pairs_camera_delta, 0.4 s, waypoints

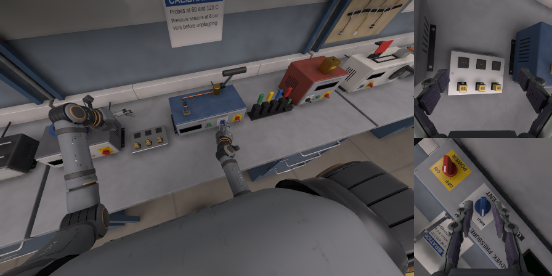R 96 -69 788, 7 -61 79, -64 58 51, 33. L -388 -78 647, 15 -4 99, 84 -52 -15, 106. Camera 697, 0 -52 -85

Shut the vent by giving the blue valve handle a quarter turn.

R: position x=+8 y=+12 z=-26 rotation rx=+0.1 ry=+0.0 rz=+0.0 grip=+13 | L: position x=+0 y=+0 z=-1 rotation rx=+0.1 ry=+0.0 rz=+0.0
